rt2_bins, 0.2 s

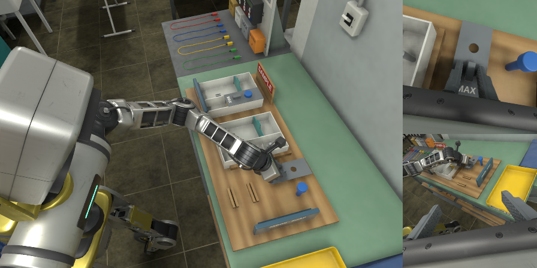R 344 -196 1138, 38 76 -53, 86 -50 -9, 110. L 579 263 847, 59 21 -78, 34 -94 1, 27. Base. Camera 410 -185 1677, -12 57 -81, 99 10 -7

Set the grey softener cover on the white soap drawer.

0 128 128 128 128 128 128 0 128 127 128 128 128 128 255 128 128 128
